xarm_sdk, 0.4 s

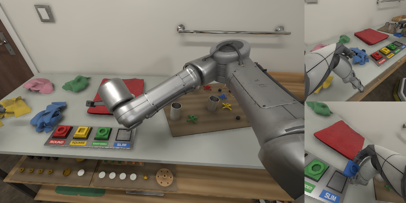R 578 -22 96, 2 -1 -100, 95 -32 2, 51, tips 13 15 134, 26 83 135, 7 83 135, -11 47 60. L 640 491 146, -26 -43 -87, -85 53 0, 104, tips 9 10 133, 25 -112 135, 7 -113 135, -11 -113 131. Base. Head -15 40. Camera 138 -19 536, 74 -20 -64, -26 -97 0
right.set_servo_cartesian([577.8, -22.2, 96.0, 178.6, 0.0, 71.6])
right.set_gripper_position(419)
right.move_thumb(12.8, 15.3, 134.0)
right.move_index(25.7, 82.6, 135.3)
right.move_middle(7.1, 82.8, 135.4)
right.move_ring(-11.2, 46.5, 60.0)
left.set_servo_cartesian([639.6, 490.8, 146.5, -179.7, -30.0, -122.3])
left.set_gripper_position(850)
left.move_thumb(8.8, 9.9, 133.1)
left.move_index(24.9, -112.5, 134.8)
left.move_middle(6.5, -112.6, 135.3)
left.move_ring(-11.4, -113.2, 131.3)
base.move(0.0, 0.0, 0.0)
head.move(-14.9, 39.8)

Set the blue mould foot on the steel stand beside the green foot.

right.set_servo_cartesian([549.9, 1.2, 48.8, 178.7, -0.2, 73.1])
right.set_gripper_position(298)
right.move_thumb(12.3, 30.3, 132.0)
right.move_index(25.3, 75.1, 134.3)
right.move_middle(6.5, 75.3, 134.1)
right.move_ring(-11.2, 46.0, 60.2)
left.set_servo_cartesian([639.7, 490.5, 146.4, -179.8, -30.0, -122.2])
base.move(-0.1, -0.1, 0.0)
